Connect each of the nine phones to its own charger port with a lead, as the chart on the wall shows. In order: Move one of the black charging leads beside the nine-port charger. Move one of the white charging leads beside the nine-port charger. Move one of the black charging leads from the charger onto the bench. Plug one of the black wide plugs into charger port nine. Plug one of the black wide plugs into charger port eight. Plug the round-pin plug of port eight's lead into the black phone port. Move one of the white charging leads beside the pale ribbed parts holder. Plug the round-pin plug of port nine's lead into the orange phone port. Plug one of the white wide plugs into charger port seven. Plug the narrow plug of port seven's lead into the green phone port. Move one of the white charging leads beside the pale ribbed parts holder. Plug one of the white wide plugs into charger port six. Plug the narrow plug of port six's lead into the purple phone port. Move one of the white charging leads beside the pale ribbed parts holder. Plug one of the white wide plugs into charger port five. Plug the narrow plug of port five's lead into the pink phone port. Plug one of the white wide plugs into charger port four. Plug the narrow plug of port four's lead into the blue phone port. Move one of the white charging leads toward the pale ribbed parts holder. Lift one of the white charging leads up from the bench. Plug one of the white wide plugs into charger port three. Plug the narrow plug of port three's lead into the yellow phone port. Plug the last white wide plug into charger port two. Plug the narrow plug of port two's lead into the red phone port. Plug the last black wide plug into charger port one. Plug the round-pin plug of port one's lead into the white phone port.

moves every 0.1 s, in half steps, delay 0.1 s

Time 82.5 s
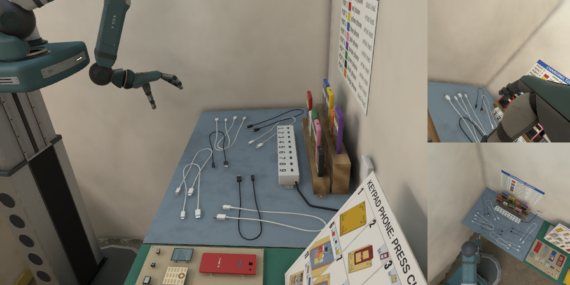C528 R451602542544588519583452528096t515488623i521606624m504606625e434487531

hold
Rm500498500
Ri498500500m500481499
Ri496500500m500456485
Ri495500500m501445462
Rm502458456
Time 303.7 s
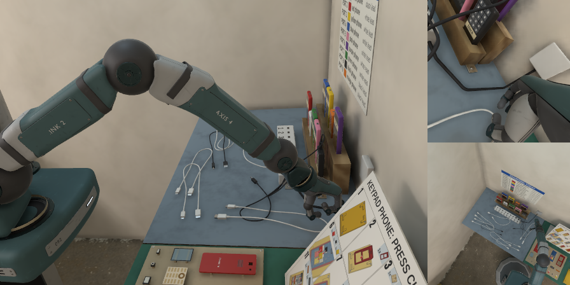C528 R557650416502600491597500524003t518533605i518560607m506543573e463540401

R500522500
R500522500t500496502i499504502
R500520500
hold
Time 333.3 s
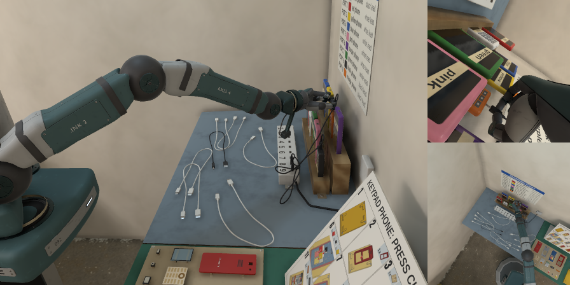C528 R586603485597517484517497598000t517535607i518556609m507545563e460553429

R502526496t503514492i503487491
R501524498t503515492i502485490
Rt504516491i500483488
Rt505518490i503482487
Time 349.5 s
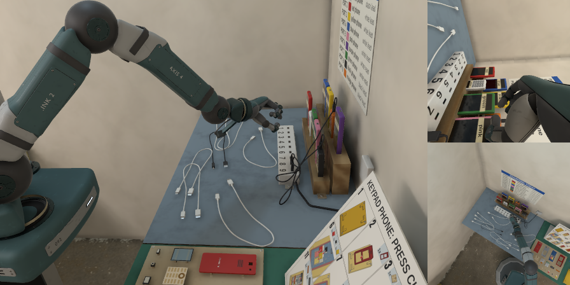C528 R542613480574568497537463585009t518530606i518564608m506543574e442523423

R438544466543526548500
R436546465541528547500
R436544467541530547500
R436546467541532547500
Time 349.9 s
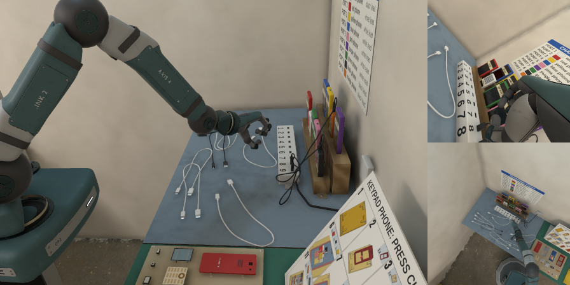C528 R527623473548587510566457562009t518530606i518564608m506543574e439519421

R438544468540534545500
R436546467540536545500
R435546469538538544500
R435546469536538543500
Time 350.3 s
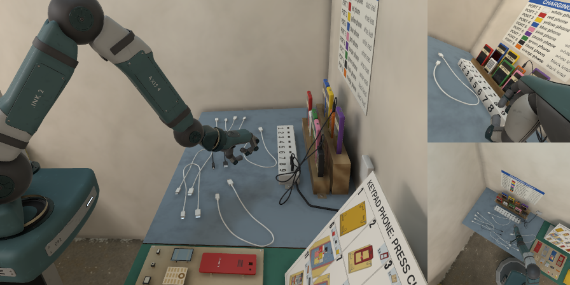C528 R513633468523593528590469531009t518530606i518564608m506543574e438517419

R437544470535538542500
R440540471532538539500
R452534476526532530500
R463526480519524523500
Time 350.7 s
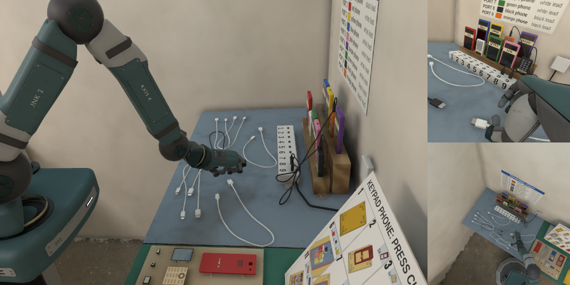C528 R500641462507589546600492500009t518530606i518564608m506543574e438517418

R479514489510514513500
hold
hold
R502500501499500502500
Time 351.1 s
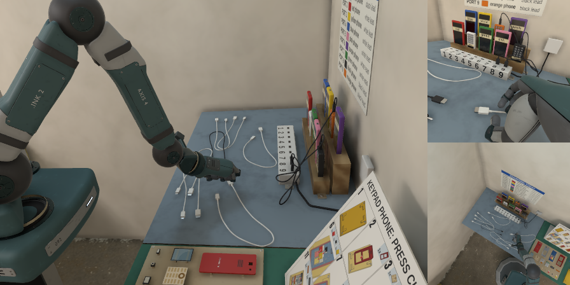C528 R496644461505586551600500491009t518530606i518564608m506543574e438518419

hold
R500500500
R501502503t499496500i499504500
R511510515501498498500
R521522528501496498500
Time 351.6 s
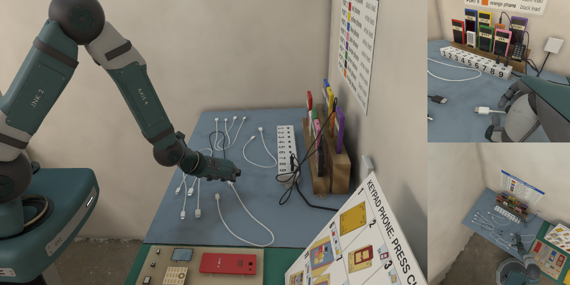C528 R496644461504586551600501491010t518529606i517565608m506543574e438518419

R524528531i500501500
R521528528500498500500t500499500
R514524519
R507522509
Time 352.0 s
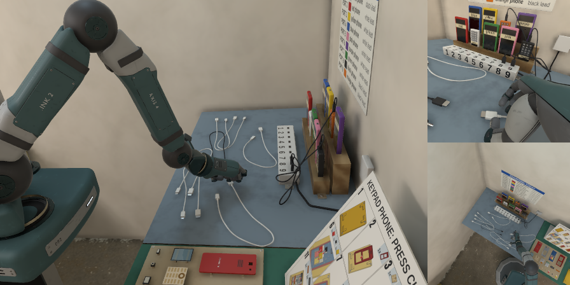C528 R500649467503586551600500493015t517526606i517568608m506544574e443523423

R503522503501500498500
R502522501
R500514500
hold
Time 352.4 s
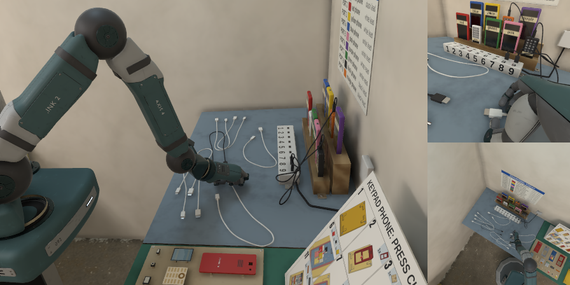C528 R501654468504586552600500494015t517526606i517568608m506544574e446527425

hold
Rt501505500i501495500
hold
Ri500495500
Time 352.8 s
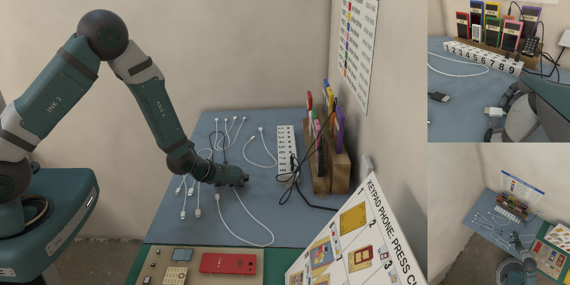C528 R501654468504586552600499494012t517528606i518566608m506544574e446528425

Ri500495500
Rt500501500i500495500
Rt500502500i501495500
Rt500503500i501496499
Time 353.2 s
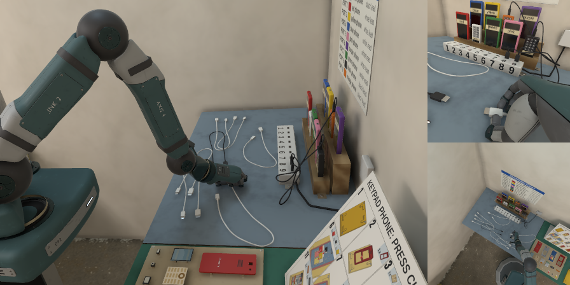C528 R501654468504586552600499494006t518531606i518560608m506543574e446528425

Rt500500499i500498499
Rt500503498i500496497m500500498
Rt500507497i501493496m500500497
R500496500t501508497m500500497
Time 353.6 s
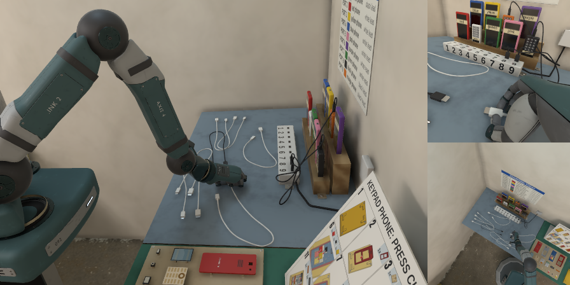C528 R501654468504586552600500494005t518531606i518559608m506543574e446528425

R500488500t501508496i502491496m500500497
R501480498m500500497
R501476498t500508496m500500497
R500468500m500500497
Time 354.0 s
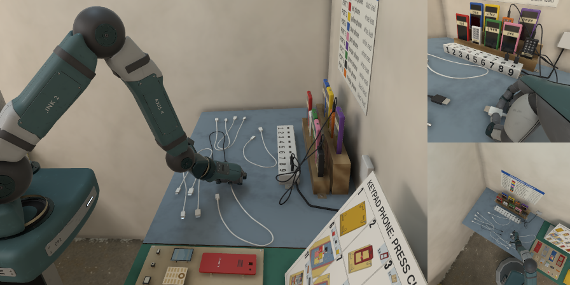C528 R501651468504586552600499494003t519533606i519559608m506544569e445526424

R500460500
R500462500m500500497
R498480499
Rm500500497
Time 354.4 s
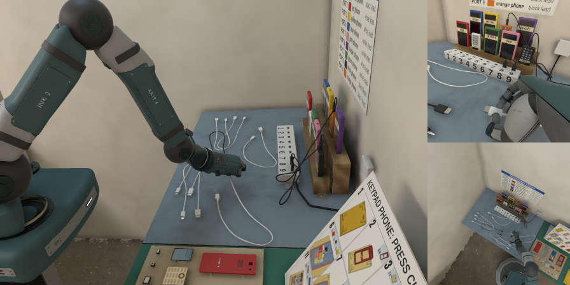C528 R501644468504586552600499494003t519533606i519559608m506544566e441521422

hold
hold
R507484503495494496500t500513493i502486492m500501499
R516474504490488492500t501518490i503482489
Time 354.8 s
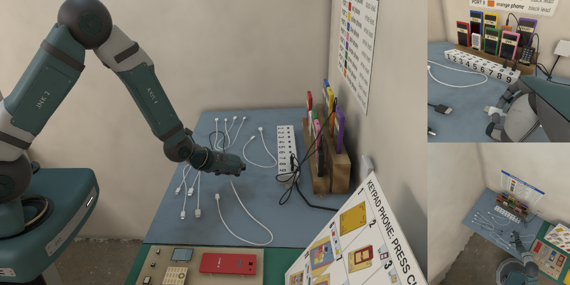C528 R501644468504586551600499494003t519533606i519559608m506544564e440521422

R524474505485482485500t501518489i503482488
R529484508482478482500t501519489i504481488
R532490511481476479500t501519488
R530492510479476478500
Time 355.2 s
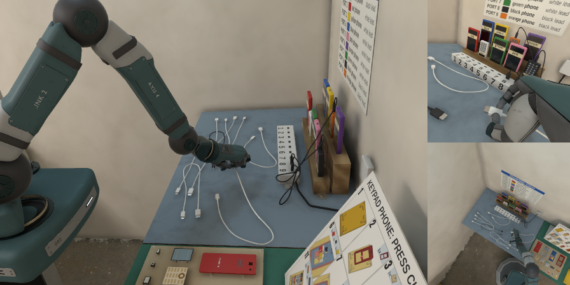C528 R507640469507590542599488508003t519533607i518558609m506545563e439519421

R530490510479476478500
R530490510479476478500
R530490510479478478500
R530490512479478478500
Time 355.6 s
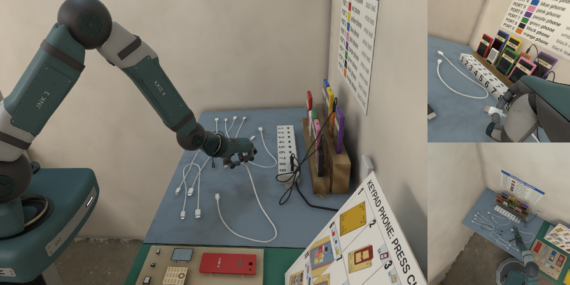C528 R513638471515594529593476528003t519533607i518558609m506545563e440521421

R528490511479478478500
R528490511478478476500
R528492511478478476500
R527492513477478477500
